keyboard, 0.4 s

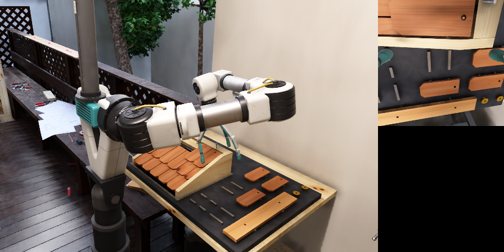R 158 585 1101, 31 95 -8, 94 -29 17, 160, tips 0 -86 199, 75 43 200, -75 43 199. Base. Camera 764, 1 39 92, 100 -3 0

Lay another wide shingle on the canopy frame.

> d63 f40 s55 k4 j4
